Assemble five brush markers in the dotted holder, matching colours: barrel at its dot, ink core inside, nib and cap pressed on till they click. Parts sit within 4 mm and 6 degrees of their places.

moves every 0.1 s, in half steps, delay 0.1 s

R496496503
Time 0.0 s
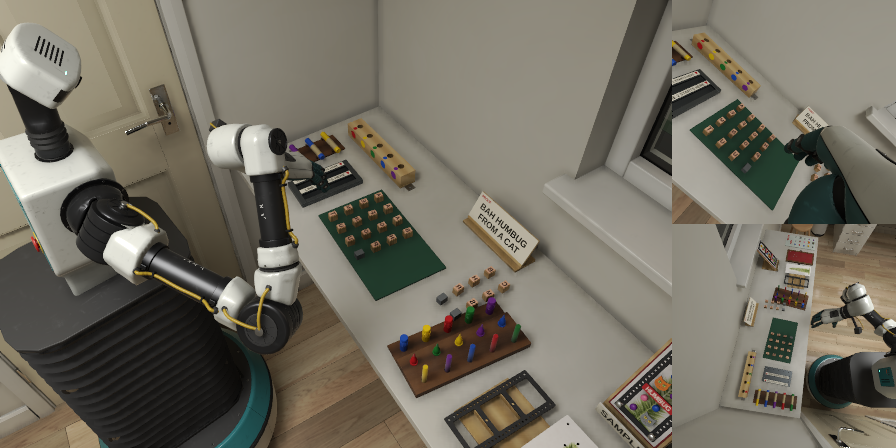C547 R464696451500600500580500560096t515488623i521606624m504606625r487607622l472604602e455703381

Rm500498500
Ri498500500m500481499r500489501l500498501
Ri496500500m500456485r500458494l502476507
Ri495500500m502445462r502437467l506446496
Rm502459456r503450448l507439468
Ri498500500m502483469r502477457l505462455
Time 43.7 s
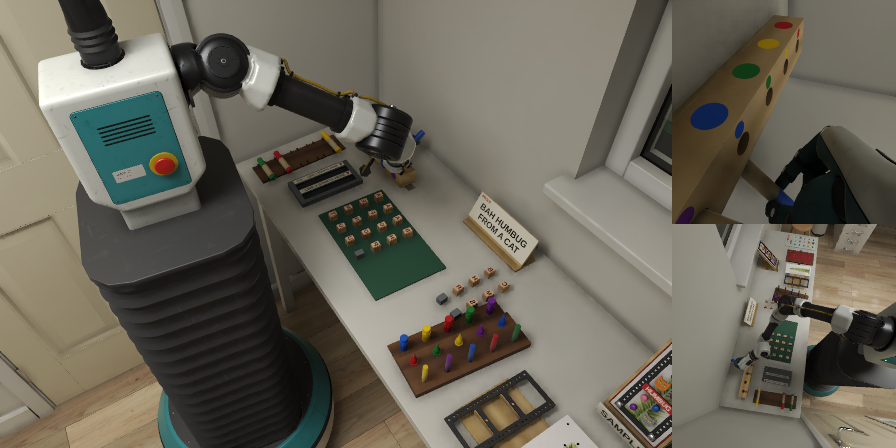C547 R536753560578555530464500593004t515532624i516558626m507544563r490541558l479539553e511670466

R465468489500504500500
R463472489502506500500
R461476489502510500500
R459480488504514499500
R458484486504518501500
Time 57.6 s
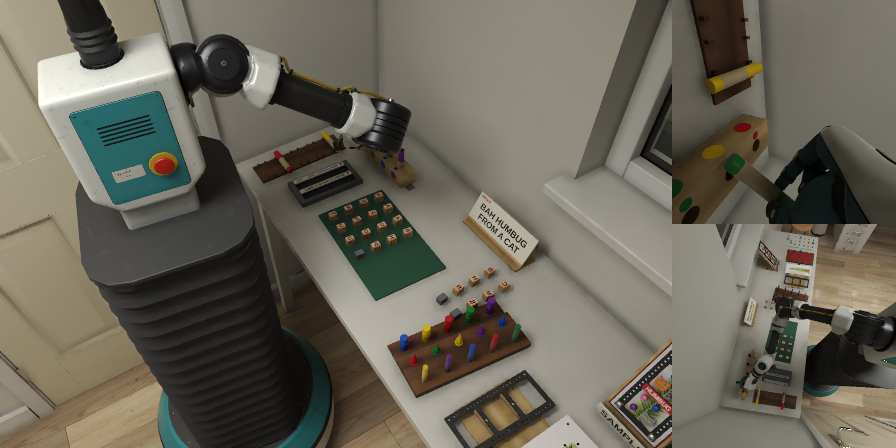C547 R512745576566563541441509580004t515531624i516557626m507543569r490540560l480538554e510671471

R592496492521538492500
R586516493517532494500
R562536496509520496500
R532546496504510497500
R507538496
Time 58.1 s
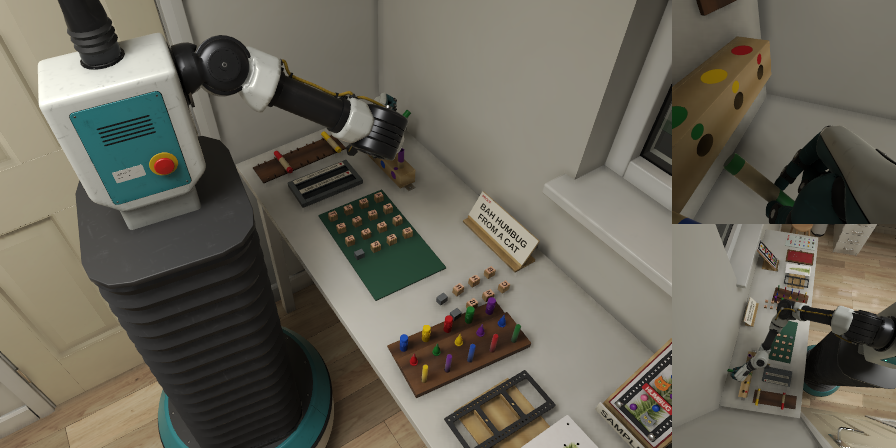C547 R532749574578555531463500593004t515531624i516557626m507543569r490540560l480538554e505679471

R487516495
R476494493500500500500
R469478490
R467472488
R465472489500502500500
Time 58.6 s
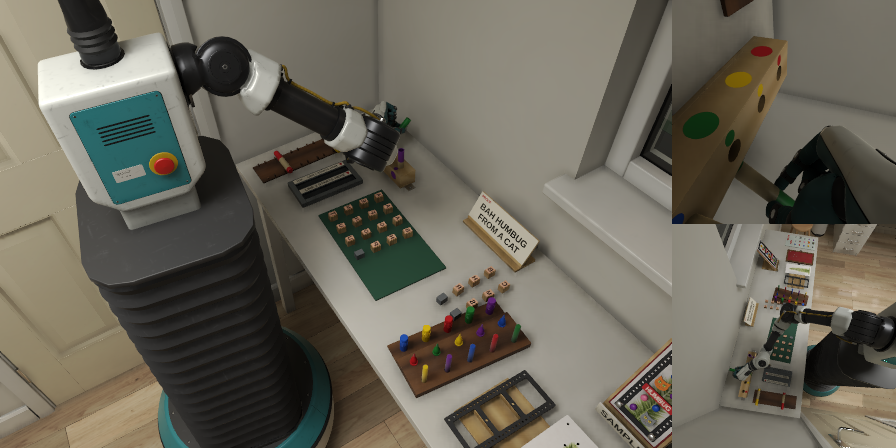C547 R528751572578554530464500593004t515531624i516557626m507543569r490540560l480538554e505679468

R463476489502506500500
R463480489502512502500
R461482487502514502500
R459484488504516501500
R459486488504516499500
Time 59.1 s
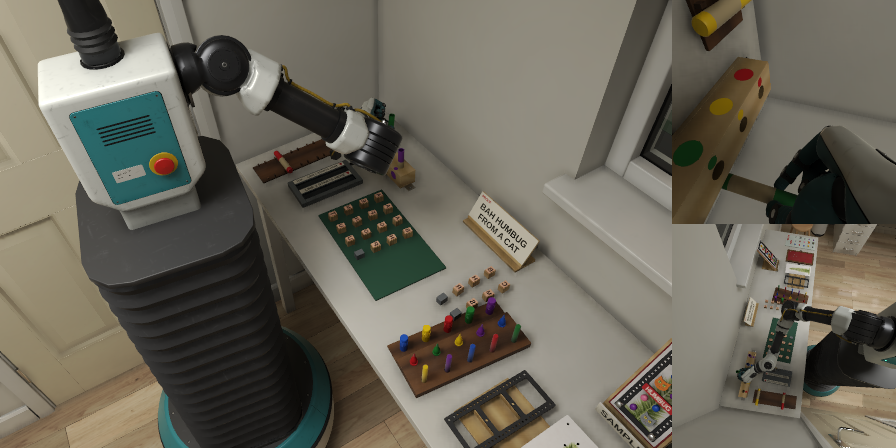C547 R519746568580555525471498596003t515532624i516557626m507543569r490540560l480538554e503682465

R463488487504516499500
R469486488502516502500
R485480489502512502500
R498474490502508500500
R505480493
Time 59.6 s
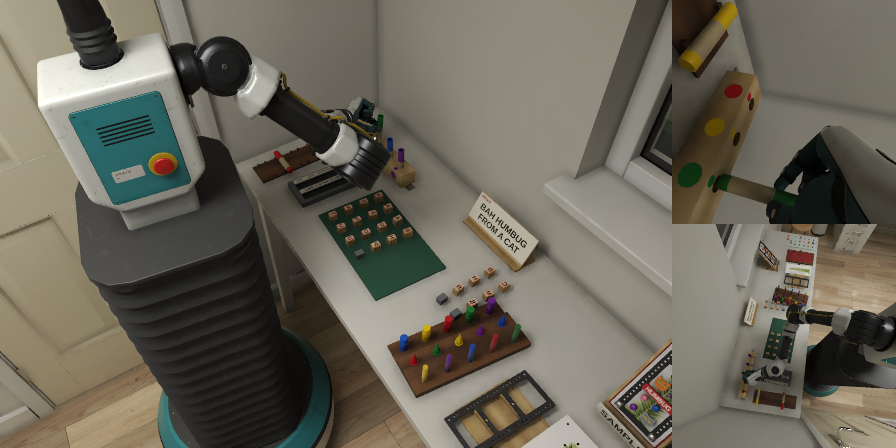C547 R513743565582555516484495599003t515532624i516557626m507543569r490540560l480538554e500685463

hold
hold
hold
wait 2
R496498503
hold
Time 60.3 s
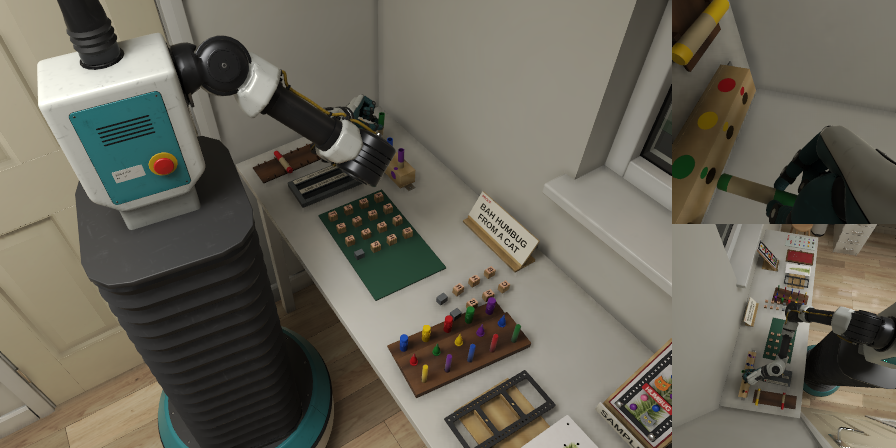C547 R514741564582554516485495599003t515532624i516557626m507543569r490540560l480538554e501685463

hold
hold
R496500503501500496500
R495504503502500491500
R493508504502500491500
R494510501501500494500
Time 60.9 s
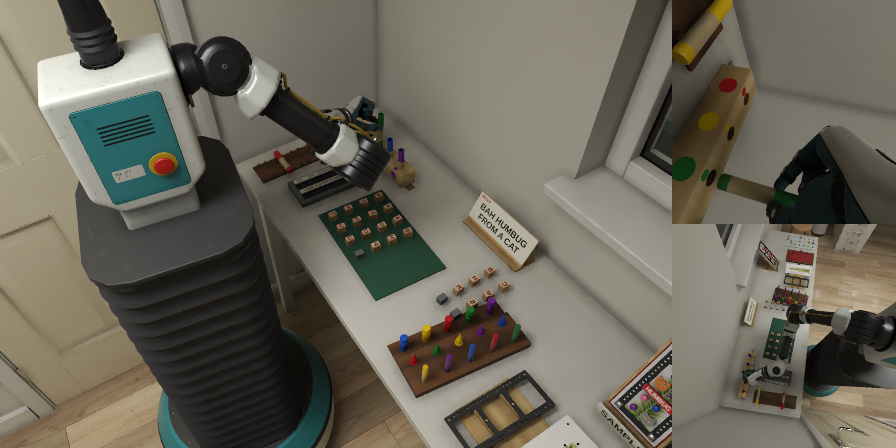C547 R513742565585551516485494599003t515532624i516557626m507543569r490540560l480538554e497688462

R496512501
R498518500
R498520500
R498522500
R498528500
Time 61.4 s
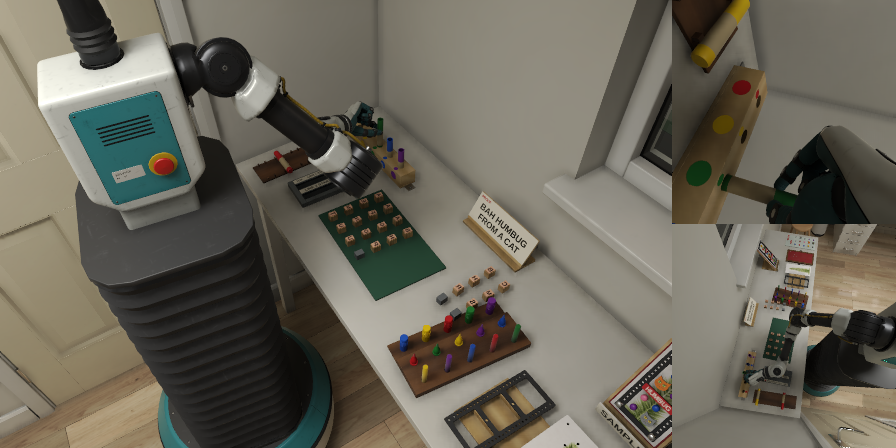C547 R513747565585550516484494599003t515532624i516557626m507543569r490540560l480538554e493692462

R498532500
R498530500
R496524501
R498514500
hold
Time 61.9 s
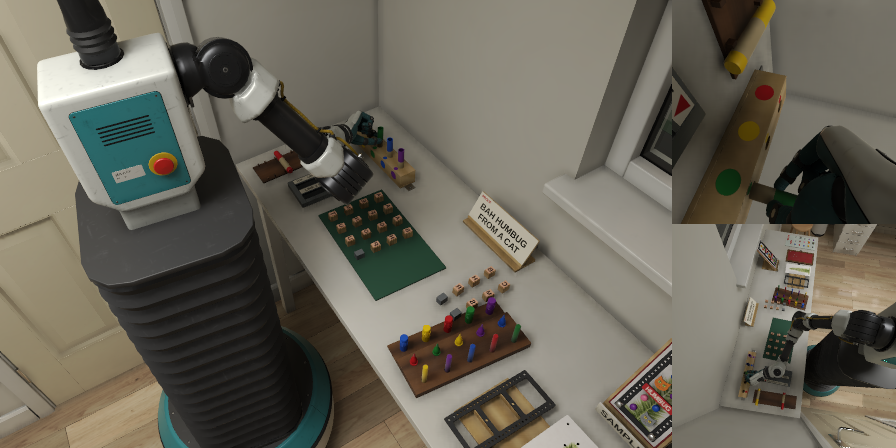C547 R513755565585550516484494599003t515532624i516557626m507543569r490540560l480538554e489696463

hold
hold
R498496500t501506498i501493498l499500500
R496496501t500499500i500499500l500500501
Rt500498500i500502500l501500500
R492494500t500496500i500504500l501500500
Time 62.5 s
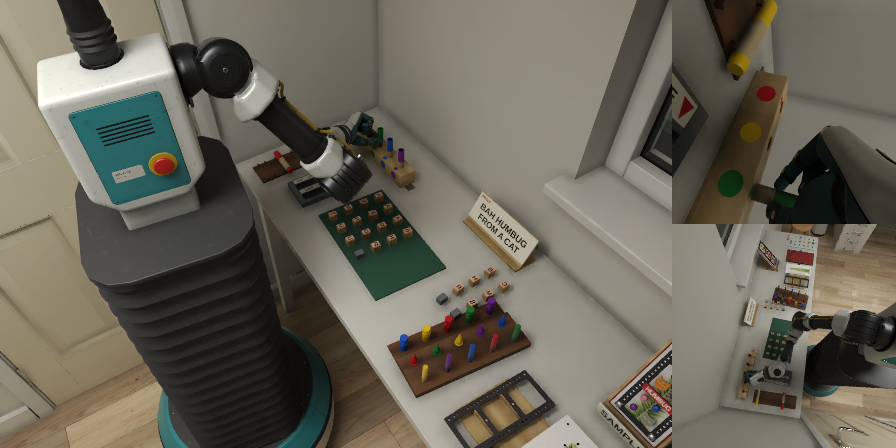C547 R513755565585550516484494599006t514529624i516558626m507543569r490540560l479538555e489696463

R481488498t500490500i499514499m500500501r500500501l500500501
R464482495498498500500t500488500i499516499m500500502r500500502
R436480495496490501500t500494500i499512499m500501503r500499503l500500502
R416484497492480502500t501499500i500505500m500500502r500499503l500501503
R414492499485466505500m500500503r500500502
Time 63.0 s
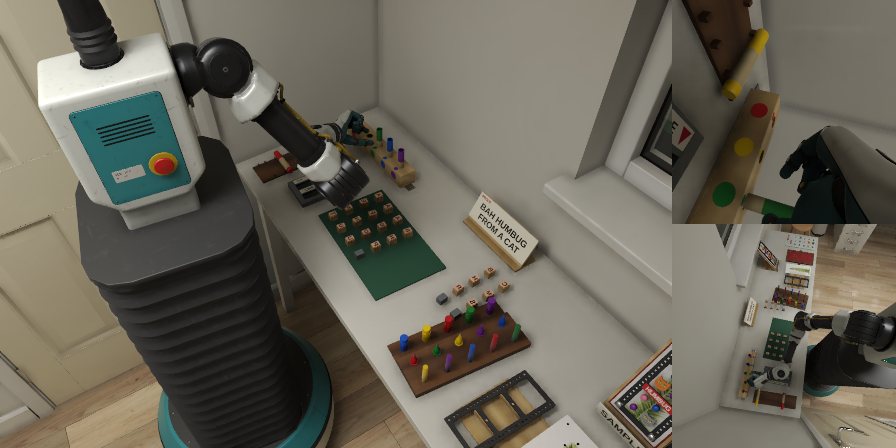C547 R499751564583552523475498597024t515520624i515574625m507544571r490539564l479538557e486698459

R427496500479452508500r500500502l500501502
R441498500475446509500i500499500m499500502
R447500500476444511500r500500502l500500501
R452500504478448511500m500500501
R458500504481456508500
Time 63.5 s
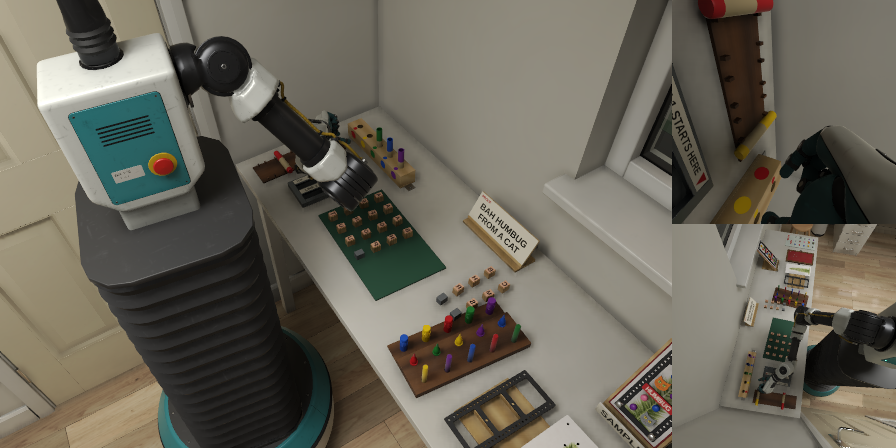C547 R485752565564563543438511577023t515520624i515573625m506543574r490540566l478539559e493691456

R462498506483462506500
R468498502485466505500
R470498504485468505500
R472498504487470507500
R473498506487470507500
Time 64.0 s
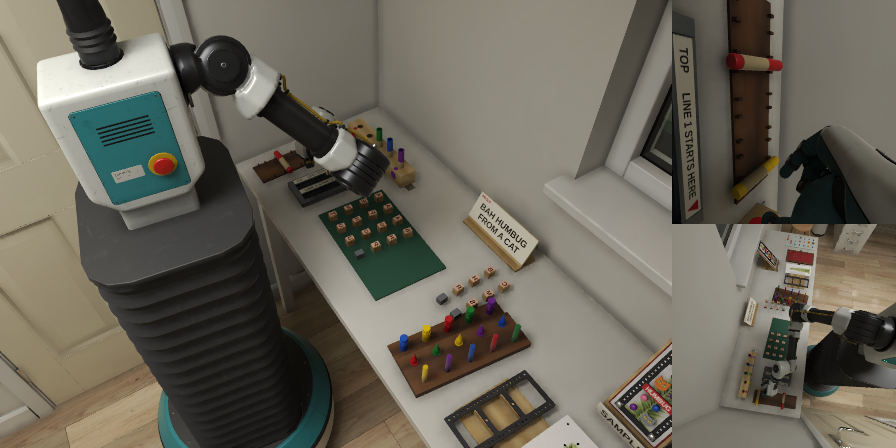C547 R476753566546572551417516553023t515520624i515573625m506543574r490540566l478539559e499686460

R475498505487472505500
R473496507487472505500
R473496507487474505500
R475496507487474505500
R475496507487472505500
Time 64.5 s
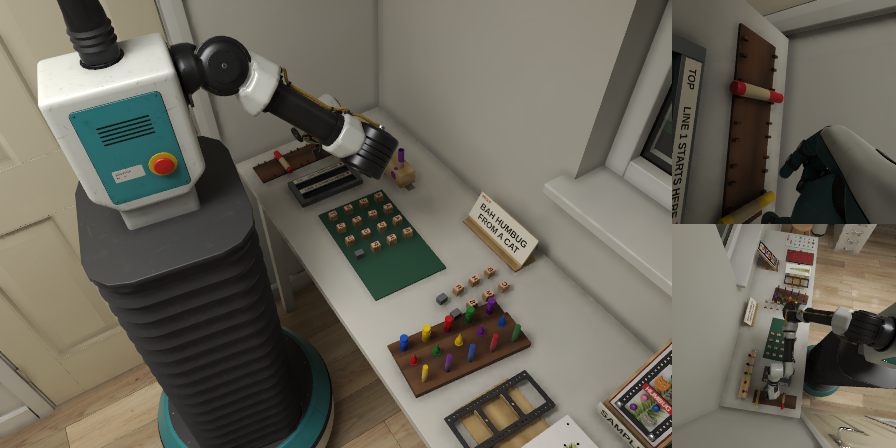C547 R469753568531580552406517529023t515521624i515573625m506543574r490540566l478539559e503681468

R475496509487472505500
R474494511487472505500
R477490517487470505500
R480488520485468507500
R491484524485466507500
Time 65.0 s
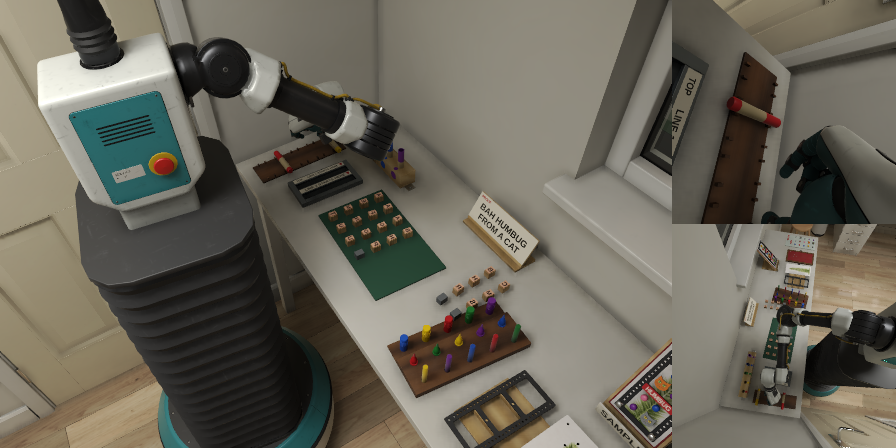C547 R464752571514586549401515502023t515521624i515573625m506543574r490540566l478539559e504679479

R504480528483466507500
R516478527483464506500
R522478526483462507500
R525478524485464507500
R527480523485468505500
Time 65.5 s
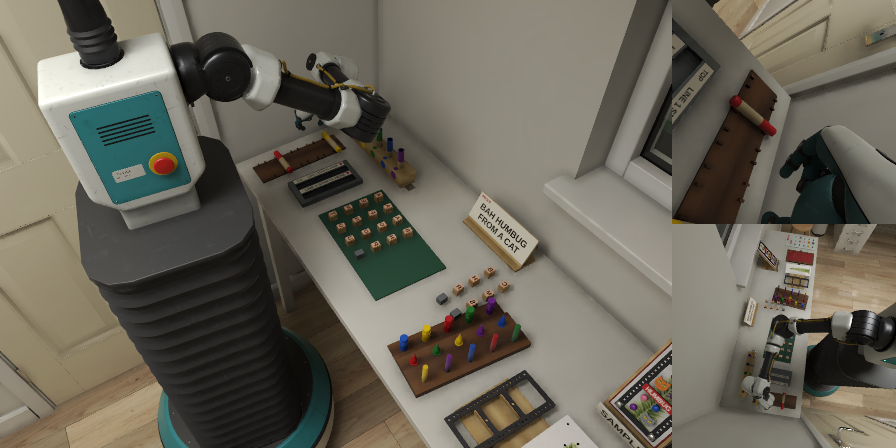C547 R467748578494593537405507470023t515521624i515573625m506543574r490540566l478539559e499679494

R534478526487470505500
R536476527489474504500
R534476526492482502500
R529478521494492499500
R518484511
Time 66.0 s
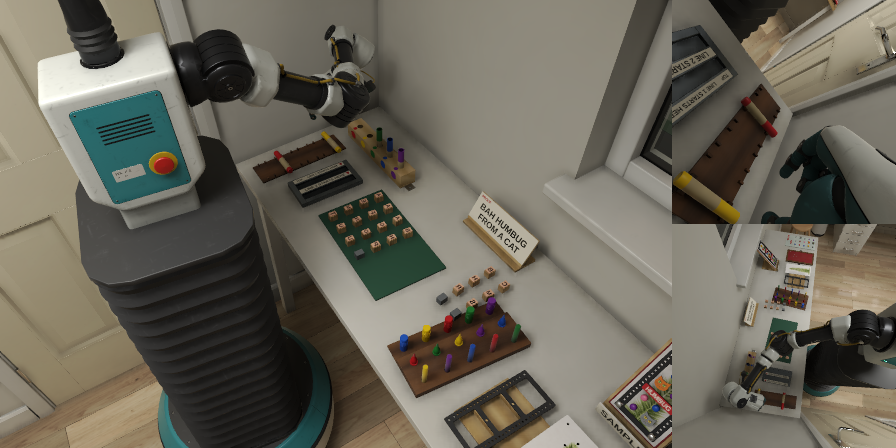C547 R475743584485595527412500452023t515521624i515573625m506543574r490540566l478539559e489679510

hold
hold
hold
hold
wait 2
R499496494
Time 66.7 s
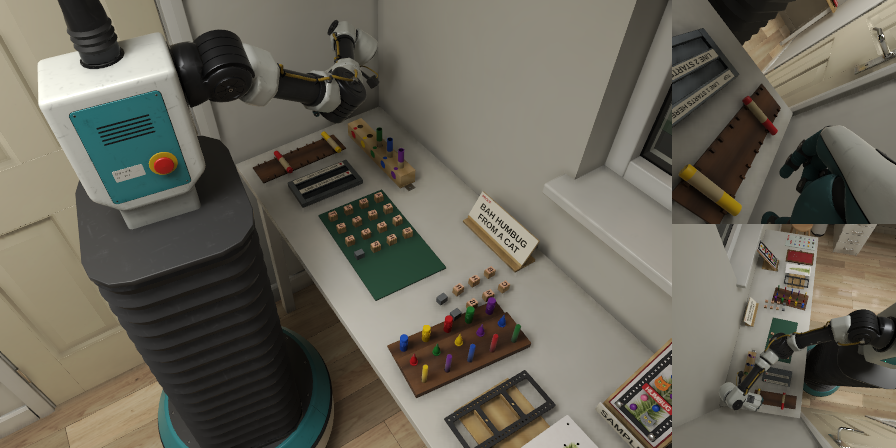C547 R476742585485595527412500452023t515521624i515573625m506543574r490540566l478539559e488679511

hold
hold
hold
R498496498
R498506498e495510505
R498524498e497526505
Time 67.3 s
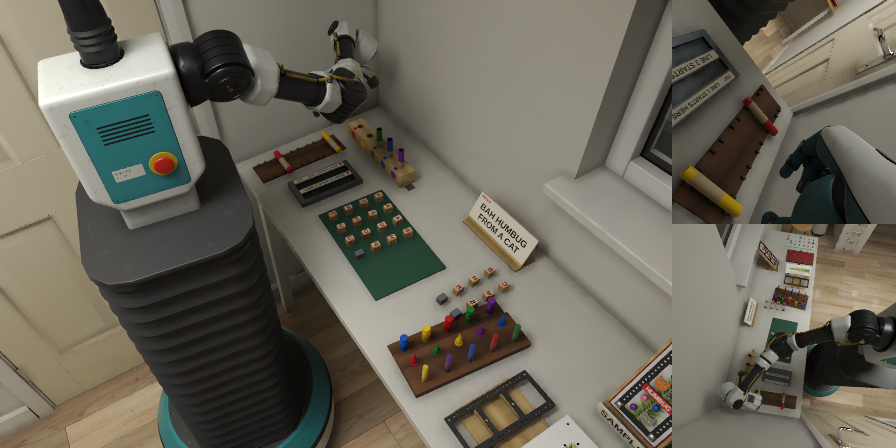C547 R477742585486595527412500452023t515521624i515573625m506543574r490540566l478539559e489679510

R497542496e497542505
R498550498e495548505
R500546498e497546507
R498540498e499544504
R498528498e508538500
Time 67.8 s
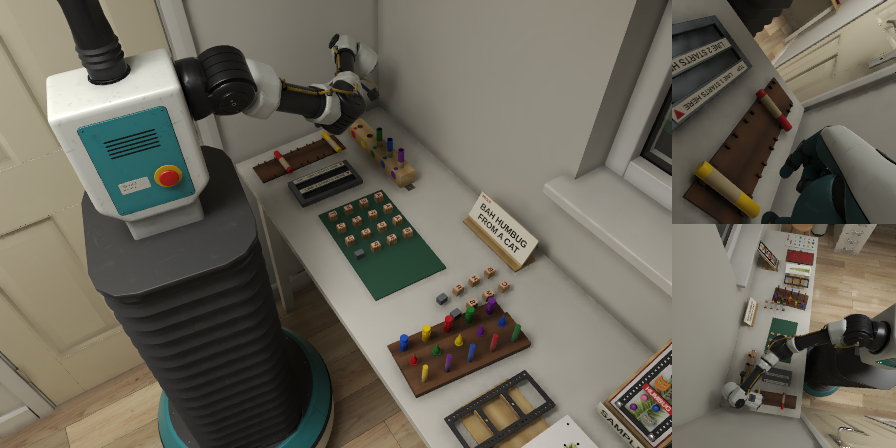C547 R477754584485595527412500452023t515521624i515573625m506543574r490540566l478539559e488691511

Re510524500
hold
hold
hold
hold
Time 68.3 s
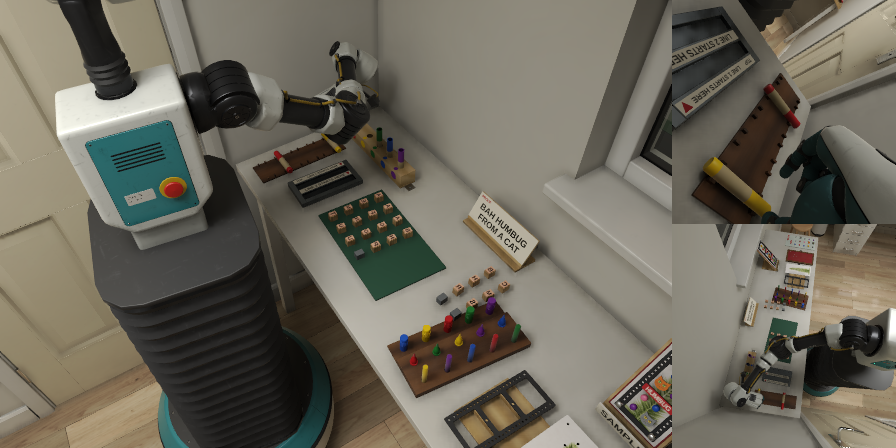C547 R477757585486595527412500452023t515521624i515573625m506543574r490540566l478539559e490694510

hold
R500508498500498502500
R498518498
R498522498
R497520496
